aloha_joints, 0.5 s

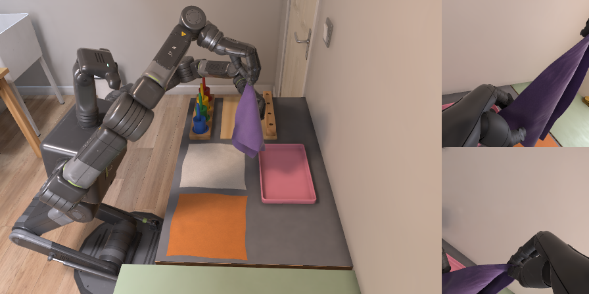R joints 148 -9 -85 46 72 -93 44, 595 67 439, 33 -23 -91, 94 7 33, 0, tips 16 45 124, 22 54 127, 5 50 126, -12 46 122, -28 49 109. L joints 110 53 -80 88 135 -48 30, 584 119 255, -27 -86 -44, -95 30 0, 15, tips 15 -32 124, 24 -62 125, 6 -62 125, -10 -41 66, -22 -39 59. Torso joints 136. Base. Camera 633 -726 891, -12 73 -67, 99 14 -4
[1.926, 0.931, -1.392, 1.537, 2.364, -0.834, 0.523, 0.16, 0.015, -0.032, 0.124, 0.024, -0.062, 0.125, 0.006, -0.062, 0.125, -0.010, -0.041, 0.066, -0.022, -0.039, 0.059, 2.589, -0.163, -1.490, 0.804, 1.250, -1.616, 0.771, 0.00, 0.016, 0.045, 0.124, 0.022, 0.054, 0.127, 0.005, 0.050, 0.126, -0.012, 0.046, 0.122, -0.028, 0.049, 0.109, 0.136, 0.000, 0.000, 0.000]

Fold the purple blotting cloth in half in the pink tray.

[1.913, 0.928, -1.383, 1.515, 2.374, -0.851, 0.498, 0.16, 0.014, -0.031, 0.124, 0.024, -0.062, 0.125, 0.007, -0.062, 0.125, -0.010, -0.041, 0.065, -0.022, -0.039, 0.059, 2.590, -0.164, -1.490, 0.803, 1.250, -1.616, 0.771, 0.00, 0.019, 0.077, 0.107, 0.019, 0.032, 0.117, 0.005, 0.038, 0.120, -0.012, 0.046, 0.122, -0.028, 0.049, 0.109, 0.136, 0.000, 0.000, 0.000]
